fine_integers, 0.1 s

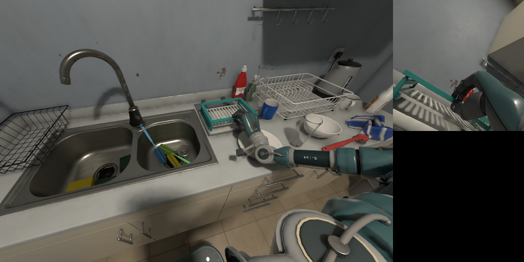R 501 -423 950, 90 -11 -43, 42 -9 90, 6, tips 16 35 125, 24 56 125, 7 56 125, -10 43 56, -22 42 51. Base. Head -25 44. Camera 126 -40 1348, 65 -30 -70, -42 -91 0
50080,-42317,94959,16349,13870,9192,637,1562,3472,12495,2388,5570,12505,674,5647,12466,-1048,4300,5568,-2205,4205,5081,0,0,0,-4368,7674

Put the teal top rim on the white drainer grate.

49985,-42344,94458,16420,13919,9138,0,1799,5400,11829,2245,4907,12275,592,5137,12251,-1069,4326,5535,-2134,4121,5150,-1,4,-3,-4366,7670
